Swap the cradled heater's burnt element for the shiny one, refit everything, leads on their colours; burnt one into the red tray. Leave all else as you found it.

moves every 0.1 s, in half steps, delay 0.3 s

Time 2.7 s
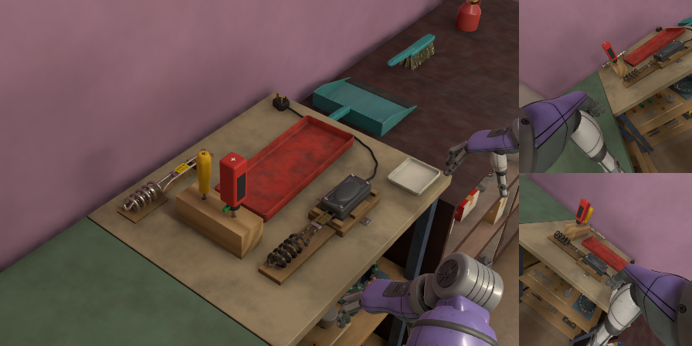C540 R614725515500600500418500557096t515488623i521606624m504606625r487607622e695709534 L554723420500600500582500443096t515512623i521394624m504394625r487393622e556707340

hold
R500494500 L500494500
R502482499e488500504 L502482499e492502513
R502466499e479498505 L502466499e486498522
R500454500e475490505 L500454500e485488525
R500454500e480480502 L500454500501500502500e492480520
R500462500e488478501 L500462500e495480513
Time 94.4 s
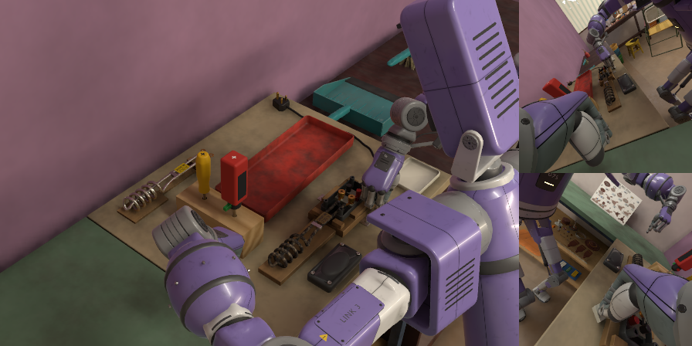C540 R573763535500600501440501420000t515541624i517551625m507544572r490541563e654696572 L490736457500600500451500413000t521456580i517454624m506456575r490460566e512692375

Rt500505498i501495499m500500498r500500498
Rt500497499i500503500m500500502r500500502
Rt500488500i499513501m500500506r500499506
Rt500485500i498519500m500500506
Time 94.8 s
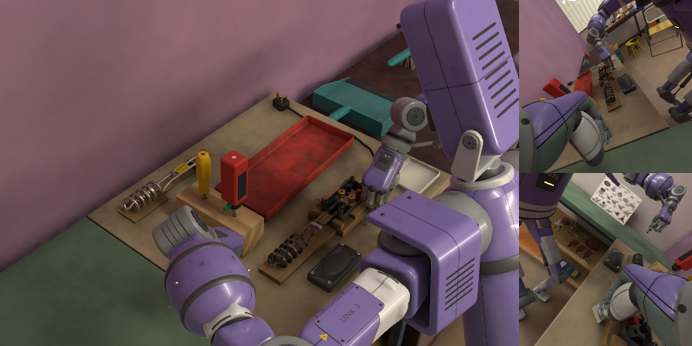C540 R573763535500600501440501420000t515541624i517551625m506544568r490541559e654696573 L490736457500600500451500413000t521456580i517454624m506456575r490460566e513692375

Ri499515499m500500505r500500505
Ri499508499m500500502
Rt500498500
hold
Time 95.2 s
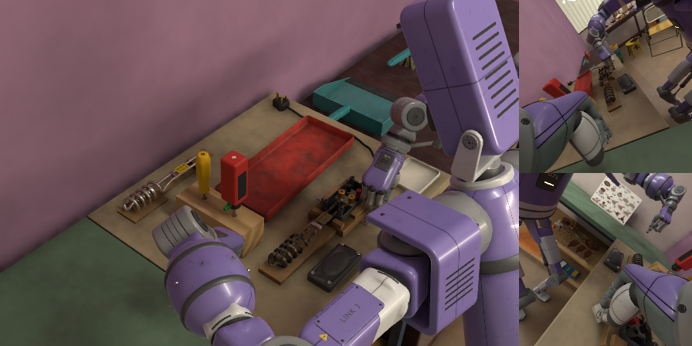C540 R573763535500600501440501420005t515531624i516560627m506544572r490540564e654696572 L490736457500600500451500413000t521456580i517454624m506456575r490460566e513692375

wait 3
Rt500501500
R502496499
R502486499497500499500
R501472497497502499500
R501460497498506501500
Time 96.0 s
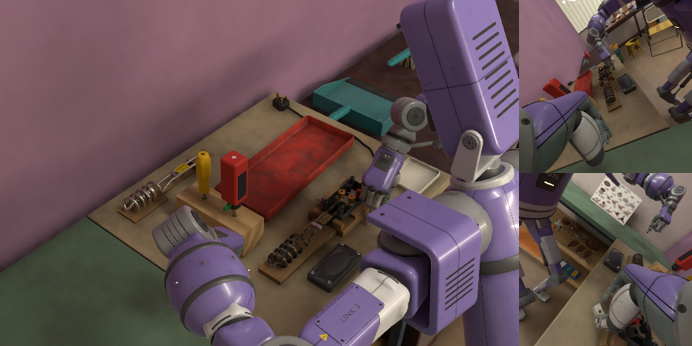C540 R573763535500600501440501420016t515525624i515568626m506544574r490541566e654696572 L490736457500600500451500413000t521456580i517454624m506456575r490460566e513692375

R502462499501506502500
R503480501
R500492500
hold
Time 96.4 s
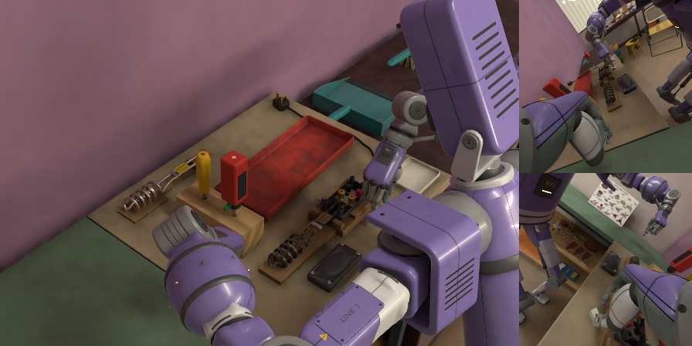C540 R573757534500600500438500422015t515526624i515568626m506544574r490541566e656695572 L490736457500600500451500413000t521456580i517454624m506456575r490460566e513692375

hold
R499506503500512500500t500501500i500499500
R499512503500524500500t500505499i500495499m500500499r500500499
R501514504500532500500t500502500i500498500m499500500r500499500
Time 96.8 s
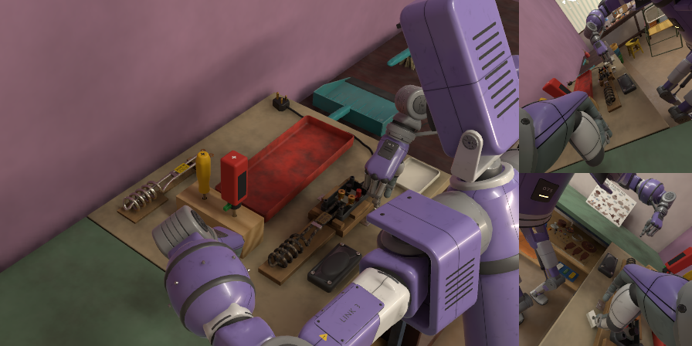C540 R574754534500600501437500422015t515526624i515568626m506544574r490541566e657694572 L490736457500600500451500413000t521456580i517454624m506456575r490460566e513692375

R501514504500534500500t500502500i500498500e515496494
R501514504500534500500t501505499i501495499m500500498r500500498
R501514504500534500500t500501500i500499500m500500501r500501500
R501514504500534500500t500499500i500502500
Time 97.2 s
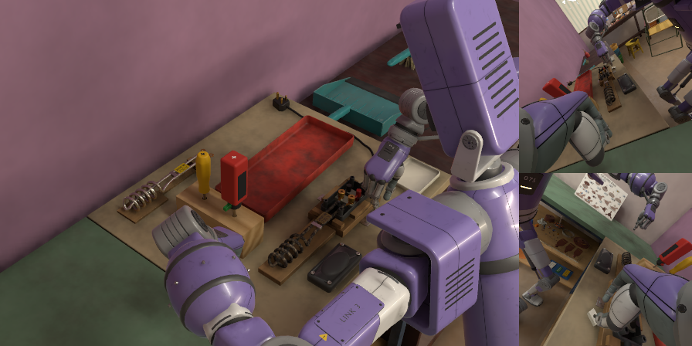C540 R574756535500600500426500433011t515529624i515565625m506544574r490540566e659694571 L490736457500600500451500413000t521456580i517454624m506456575r490460566e513692375

R501516504500532500500r500500501
R501520504500528500500
R499526503498522501500i499500500
R500526500498512501500
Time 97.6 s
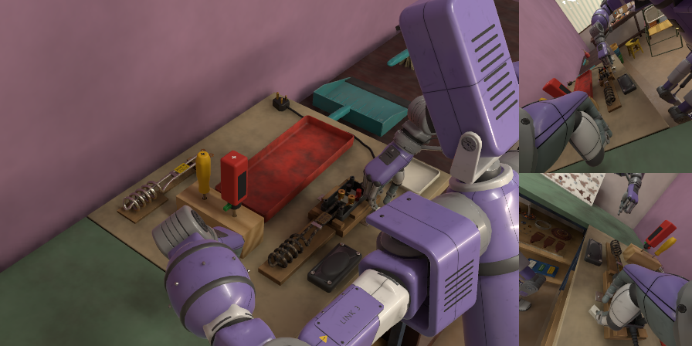C540 R574759536500600500411500454009t515530624i516565625m506543574r490541565e663694570 L490736457500600500451500413000t521456580i517454624m506456575r490460566e513693375

R500522500500504500500
R501512502
hold
hold
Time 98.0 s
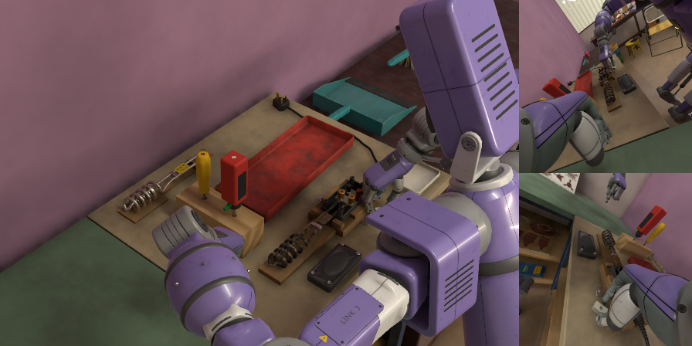C540 R574764536500600499405500468011t515529624i515566625m506544575r490540566e664697570 L490736457500600500451500413000t521456580i517454624m506456575r490460566e512693375

Rt500501501i500500501
Rt500504501i500497501
Rt500504500
Rt500506500i500494500
Rt500506500i501492500
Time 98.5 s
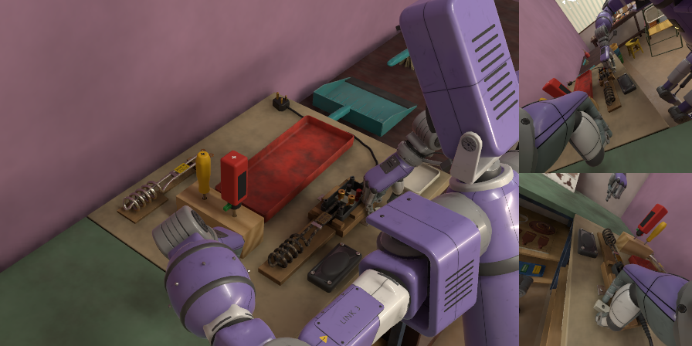C540 R574766536499600500405499469010t515529624i515565626m506543575r490540566e664698570 L490736457500600500451500413000t521456580i517454624m506456575r490460566e512693375

Ri501492499
Ri501490499
Rt500505498i501491497m500500499
Rt501510496i502487495m500500497r500500498
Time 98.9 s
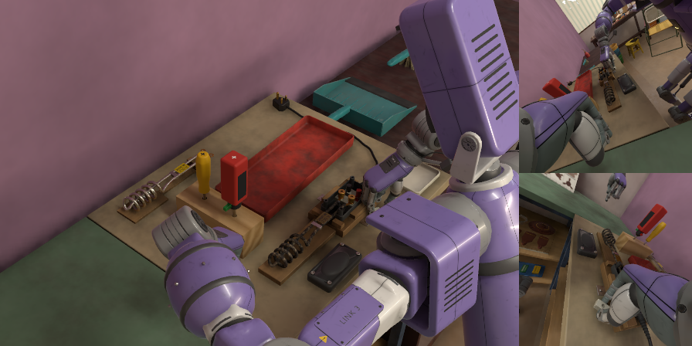C540 R573765536499600500405499469003t515534625i516561627m506543575r490540566e664698570 L490736457500600500451500413000t521456580i517454624m506456575r490460566e512693375

Rt501515494i503484493r500500497
Rm500500497
Ri502485495m500500497r500500497
Rt501513496m500500497r500500497
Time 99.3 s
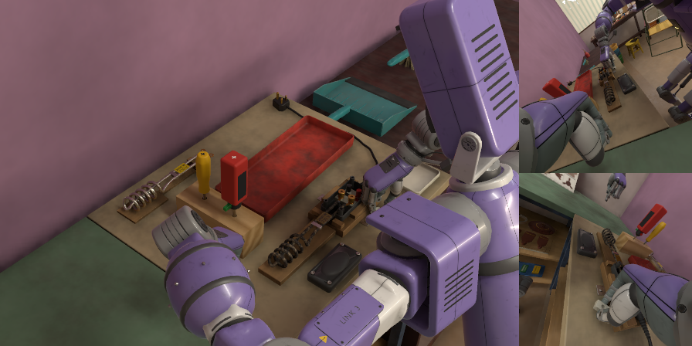C540 R573765536499600500405499469002t515534625i516558626m506544573r490540565e664698570 L490736457500600500451500413000t521456580i517454624m506456575r490460566e512693375

Rt502513496m500500497
Rm500500497r500500497
hold
Rm500500497r500501497
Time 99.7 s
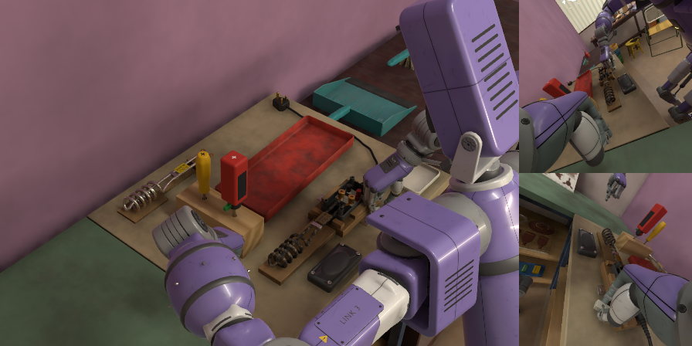C540 R574765536499600500405499469001t515535624i516558626m506544570r490540561e664698570 L490736457500600500451500413000t521456580i517454624m506456575r490460566e512693375

hold
Rm500500497r500501498
hold
Rm500501497r500501499
hold
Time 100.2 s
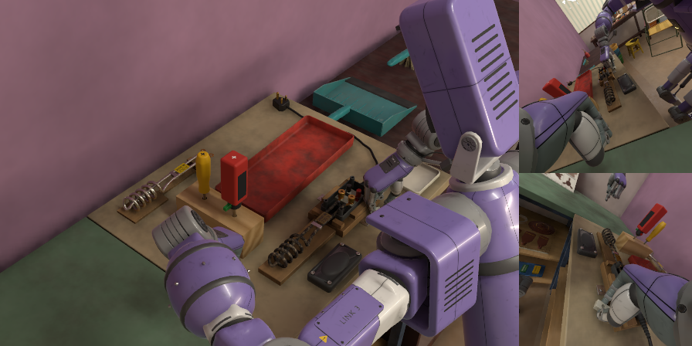C540 R574765536499600500405499469001t515535624i516558626m506544566r490541557e664698570 L490736457500600500451500413000t521456580i517454624m506456575r490460566e512693375

hold
R500500500
R500498500501498497500
R502492499500488500500
R502490496500478500500e494482502
R501494494500470500500e488486504
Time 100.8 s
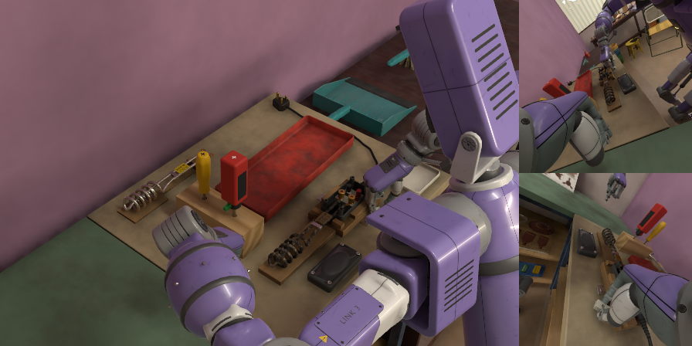C540 R574765536500600500405500469002t515535624i516558626m506545563r490542556e664698570 L490736457500600500451500413000t521456580i517454624m506456575r490460566e512693375

R499498496500466500500
R501500494500464500500
R501498494500464500500
R503500493500464500500
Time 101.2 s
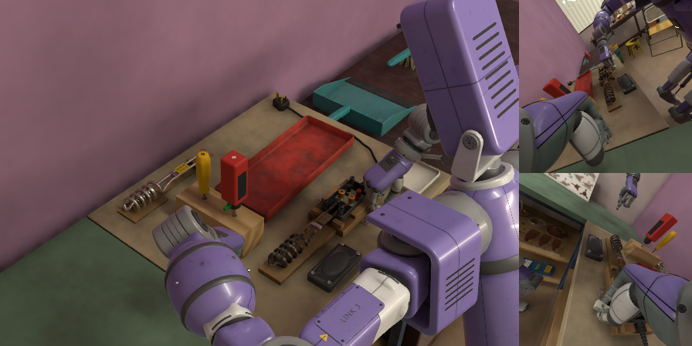C540 R574764536500600500412500453002t515535624i516558626m506545563r490542556e662695570 L490736457500600500451500413000t521456580i517454624m506456575r490460566e513692375

R501502494500466500500
R501508494500472500500
R501512497500480500500e482500505
R502510499
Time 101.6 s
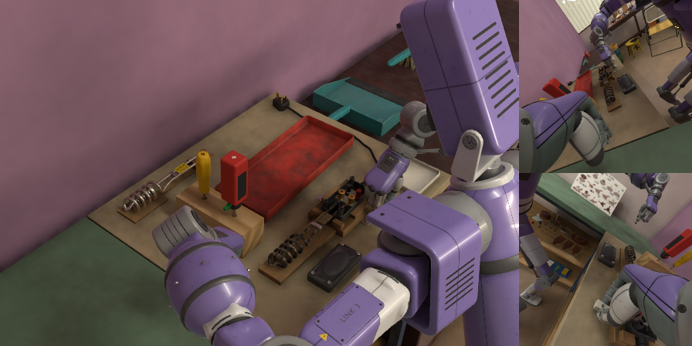C540 R574764534500600500428500431002t515535624i516558626m506545563r490542556e659696571 L490736457500600500451500413000t521456580i517454624m506456575r490460566e512692375

R500504500500498500500
hold
hold
Rt502511497i502490497r500501500
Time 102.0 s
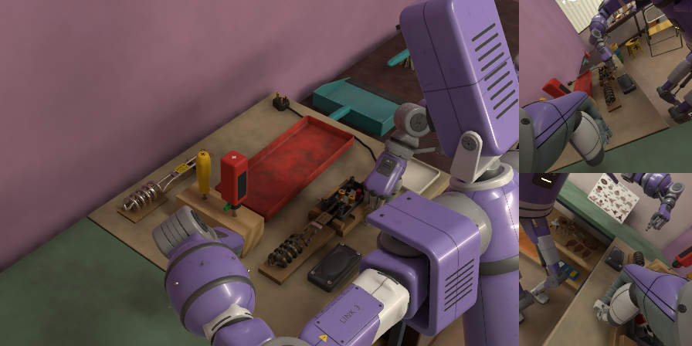C540 R574766534500600500437500423002t515534624i516558626m506545563r490542556e655696572 L490736457500600500451500413000t521456580i517454624m506456575r490460566e512693375

Rt501504499i501496499r500501500
Rt500499500i500501500r500499500
Rt500499500r500499500
Rt500499500i500503500
Rt500499500i499503500
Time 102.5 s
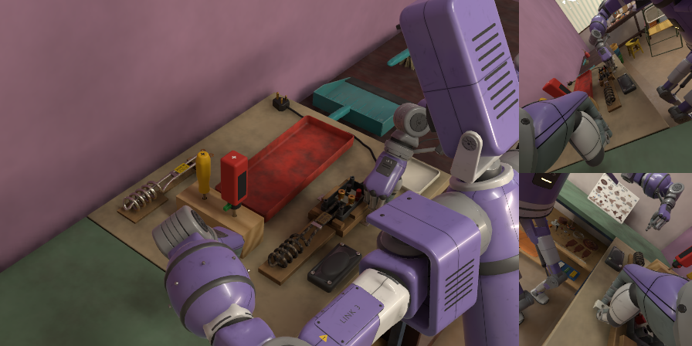C540 R574766534500600500437500423003t516534625i516558626m506545563r490543556e655696572 L490736457500600500451500413000t521456580i517454624m506456575r490460566e512693375

Rt500495500i499509500m500500502r500500502
Rt500492499i499511499r500499505
Rt500492499i499510499m500499507r500499505
Rt500493499i499507499m500497506r500499506
